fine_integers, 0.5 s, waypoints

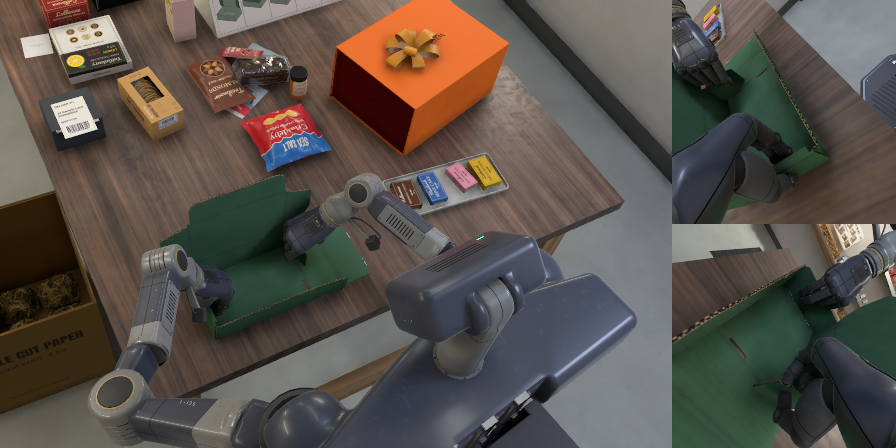R 534 -128 31, 30 4 -95, 0 100 5, 0, tips 16 37 105, 19 50 107, 6 46 61, -10 43 56, -22 42 51. L 511 108 35, 4 17 -98, 12 98 17, 3, tips 15 -32 125, 23 -50 124, 6 -51 126, -10 -42 56, -22 -41 52. Base. Camera -178 476 1496, 41 -41 -82, -60 -80 10
53378,-12801,3102,75,28335,658,0,1600,3651,10505,1941,5043,10681,646,4567,6069,-1010,4303,5602,-2203,4172,5117,51052,10842,3519,1929,30984,2708,316,1532,-3233,12504,2280,-5011,12382,625,-5087,12563,-1042,-4192,5612,-2173,-4110,5157,0,0,0

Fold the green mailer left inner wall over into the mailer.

53256,-12781,1681,20,28501,617,0,2076,5911,9072,2436,3005,8965,654,4468,6262,-1021,4327,5578,-2166,4176,5130,51115,11445,1532,1909,31098,2973,0,1716,-5831,11505,2131,-4394,12059,521,-3660,11836,-1063,-4213,5566,-2173,-4210,5057,-2,-7,-3
